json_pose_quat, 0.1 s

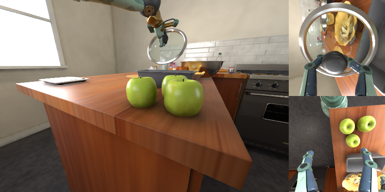R 357 27 1139, 0 0 -100, 0 100 0, 83, tips 0 -50 96, 0 49 97. L 576 212 1103, 91 2 -41, -41 -1 -91, 17, tips 0 13 93, 0 -15 95. Camera 117 48 1007, 83 48 -29, 50 -87 0
{"right": {"position": [0.357, 0.027, 1.139], "rotation": [0.001, 0.000, -1.000, 0.001], "gripper": 0.083, "thumb": [0.000, -0.050, 0.096], "index": [0.000, 0.049, 0.097]}, "left": {"position": [0.576, 0.212, 1.103], "rotation": [0.388, -0.602, 0.585, -0.380], "gripper": 0.017, "thumb": [0.000, 0.013, 0.093], "index": [0.000, -0.015, 0.095]}}

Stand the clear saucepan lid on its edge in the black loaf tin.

{"right": {"position": [0.357, 0.027, 1.140], "rotation": [0.000, 0.000, -1.000, 0.001]}, "left": {"position": [0.579, 0.204, 1.102], "rotation": [0.401, -0.584, 0.580, -0.401], "gripper": 0.002, "thumb": [0.000, -0.015, 0.074], "index": [0.000, 0.026, 0.049]}}
